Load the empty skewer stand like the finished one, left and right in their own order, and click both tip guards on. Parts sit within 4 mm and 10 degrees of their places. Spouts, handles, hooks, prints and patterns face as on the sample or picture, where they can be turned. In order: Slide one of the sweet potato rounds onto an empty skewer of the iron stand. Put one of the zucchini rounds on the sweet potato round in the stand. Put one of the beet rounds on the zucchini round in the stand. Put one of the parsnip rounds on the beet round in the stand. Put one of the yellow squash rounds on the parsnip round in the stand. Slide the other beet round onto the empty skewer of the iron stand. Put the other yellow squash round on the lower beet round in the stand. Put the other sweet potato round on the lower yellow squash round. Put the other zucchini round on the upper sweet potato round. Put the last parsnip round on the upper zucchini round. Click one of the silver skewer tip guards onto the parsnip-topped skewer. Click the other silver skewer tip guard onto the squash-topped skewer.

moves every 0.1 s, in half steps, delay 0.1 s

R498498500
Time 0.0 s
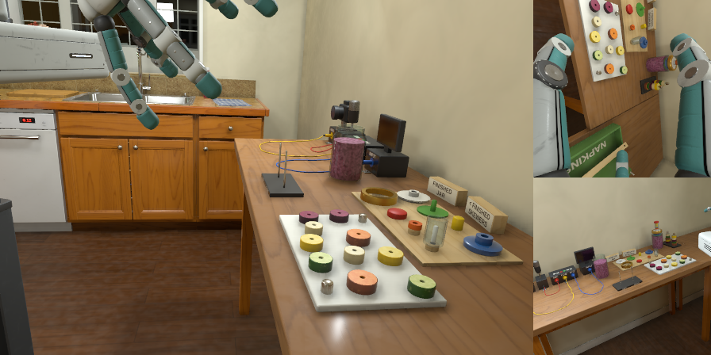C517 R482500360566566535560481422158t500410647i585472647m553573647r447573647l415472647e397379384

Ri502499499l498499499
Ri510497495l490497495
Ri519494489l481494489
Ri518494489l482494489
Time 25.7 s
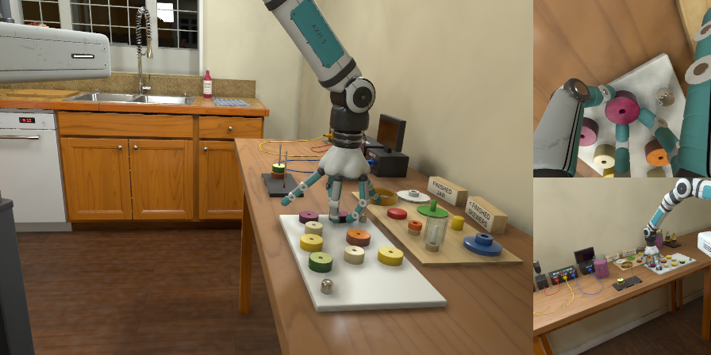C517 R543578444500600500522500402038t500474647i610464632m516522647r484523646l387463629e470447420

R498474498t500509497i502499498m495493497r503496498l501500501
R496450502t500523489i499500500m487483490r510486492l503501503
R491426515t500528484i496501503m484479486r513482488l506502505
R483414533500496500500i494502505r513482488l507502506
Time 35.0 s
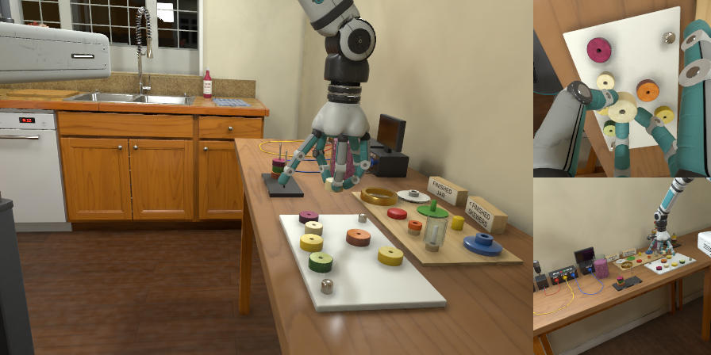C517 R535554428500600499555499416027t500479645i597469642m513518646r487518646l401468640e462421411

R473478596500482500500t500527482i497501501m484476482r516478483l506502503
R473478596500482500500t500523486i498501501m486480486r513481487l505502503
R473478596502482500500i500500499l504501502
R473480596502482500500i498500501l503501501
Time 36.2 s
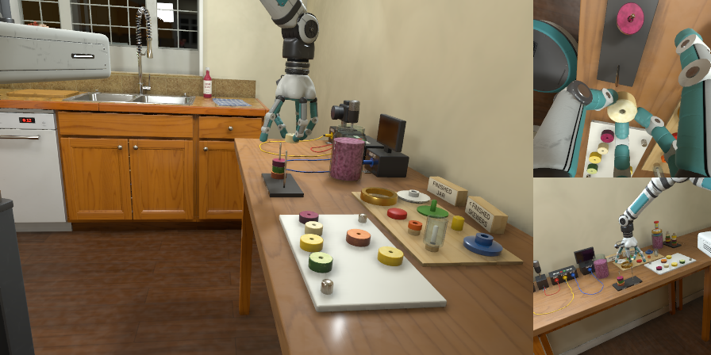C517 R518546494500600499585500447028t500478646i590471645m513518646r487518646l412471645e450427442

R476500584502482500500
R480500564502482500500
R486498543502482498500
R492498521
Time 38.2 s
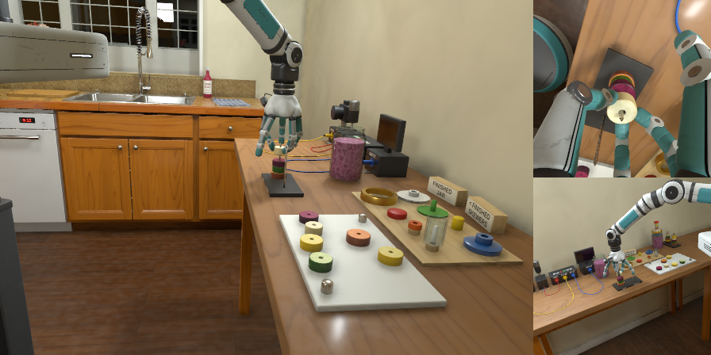C517 R513561516500600500593500463027t500479645i589471645m512518646r487518645l411471645e450448454

hold
Rt500533476m482474479r518475480
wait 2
R498506496t500518490m490486492r510487492
R498498496t500499500m500499500r501500500
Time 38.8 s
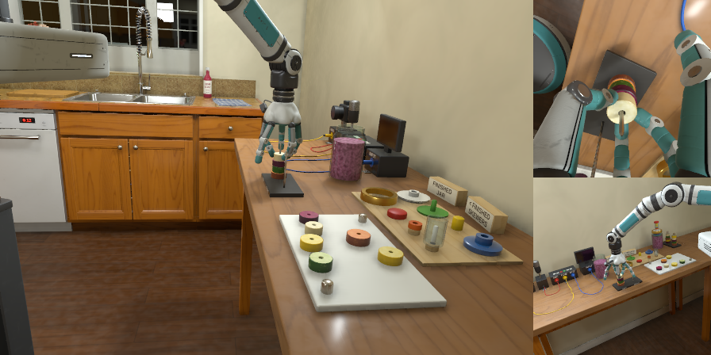C517 R513565516501600501593500463027t500479645i589471645m512518646r487517645l411471645e450450454

R496496498m501500500r500501500
R496490498
R496468498t500500499m500500499r500500499
R499444494500498500500m500500499r500500499
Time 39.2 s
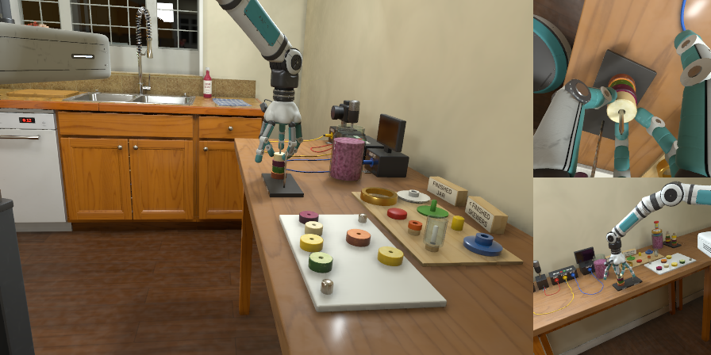C517 R513564516500600500593500463032t500476646i589471645m513520647r485519646l411471645e450449454

R500428478t500496500i502499499m502504500r497503500l498500499
R500426456500496500500t500491501i511496494m506508501r495507501l489496494
R504446428500492500500t500491501i516495491m506508501r495508501l487496492
R506472406500492502500t500494501i515495490l487496492
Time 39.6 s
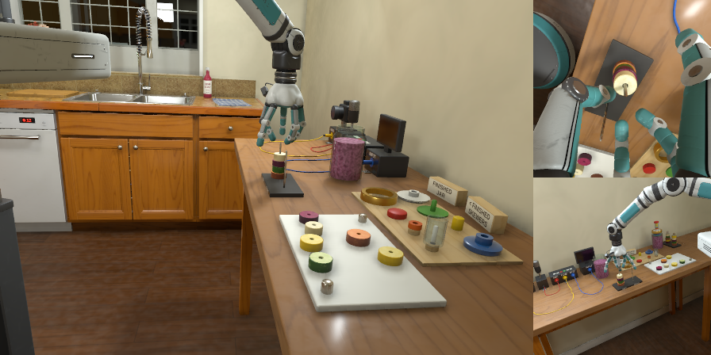C517 R513550512501600501594500465039t500472646i592470643m515523646r483522646l408470643e449436450

R509492398498492502500i512496491l488496492
R509500396498492500500t500498500i509497493l491497493
R509502396500492500500t500499500i506498495m501500500l493498494
R509502396500492500500
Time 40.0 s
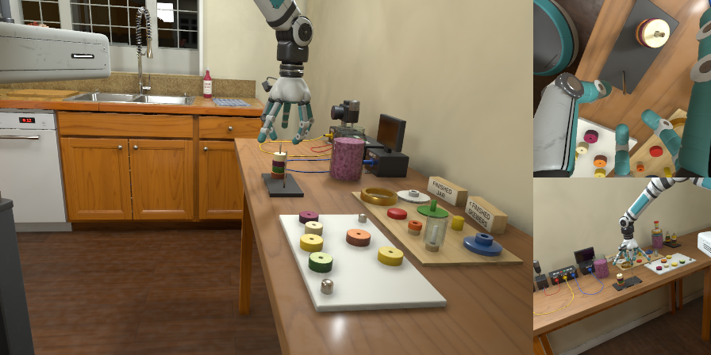C517 R515547490500600500596500471051t500466647i610464632m519528647r480527646l392465633e450424440

R507502396498492500500
R507502396498492500500i502499498
R509502396500492500500
R509502396500490500500
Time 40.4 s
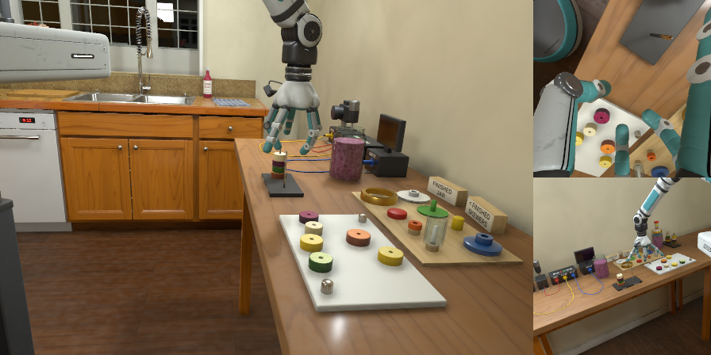C517 R518548467500600500597500477052t500466646i611464631m520528647r480527646l388464630e452417429

R509504396498490500500
R509506398498492500500
R507510398500492500500
R507516400500492498500
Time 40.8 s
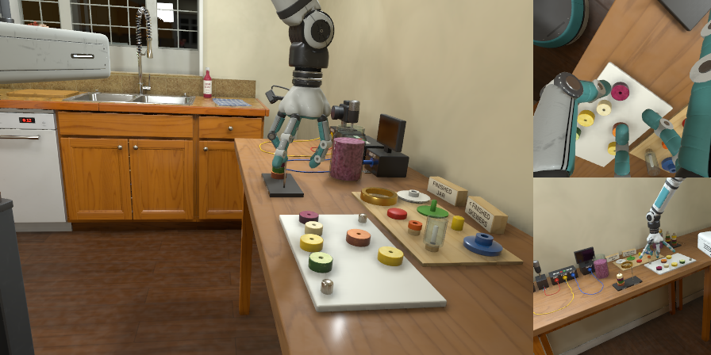C517 R520550444500600500599500484052t500466646i613463629m520528647r480528646l388464630e454413418

R507528402498492500500
R508536406498492500500
R508546414500492500500
R505550426500492500500
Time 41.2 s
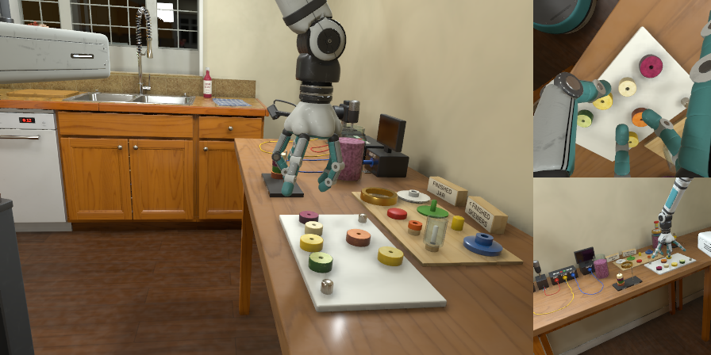C517 R523556423500600500600500491052t500466646i613463629m520528647r480528646l388464630e459415408

R503540444500492500500
R501526462498492498500
R500512482
hold
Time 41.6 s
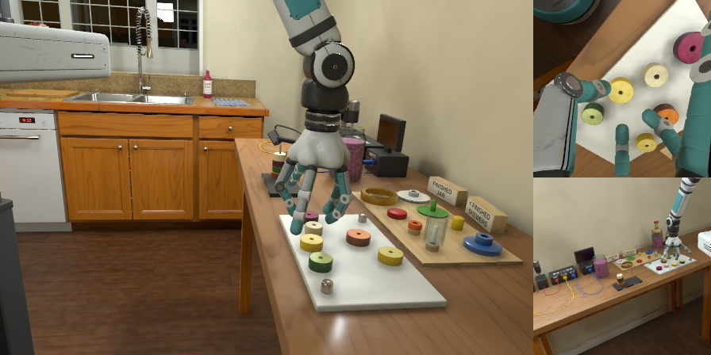C517 R524565410500600500600500497052t500466646i613463629m520528647r480528646l388464630e463420402

R498498498500500500500
hold
hold
R498514500
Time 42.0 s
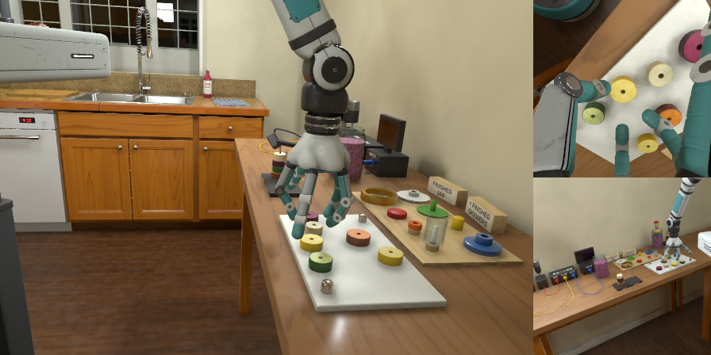C517 R524566409500600500600500498052t500466646i613463629m520528647r480528646l388464630e464421402

R498532502
R496542502
R498542500t500501500m499498500r501499500
R498534498t500505500m497496500r503496500
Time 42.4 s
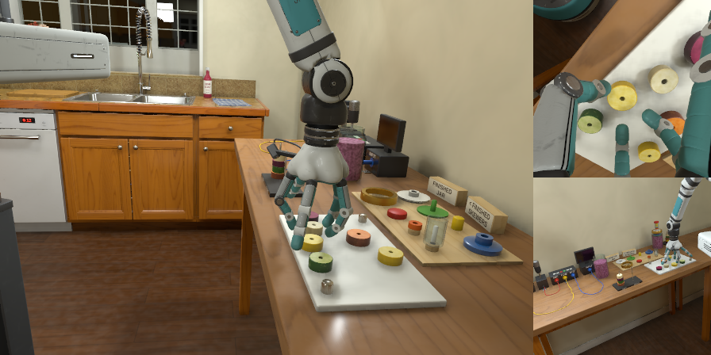C517 R524572410500600500600500498052t500466646i613463629m520528647r480528646l388464630e466425402

R496522498m497496500
R496510498t500505500m497495500r503496500
Rt500505500m497495500r503496500
Rt500505500m496495500r503496500
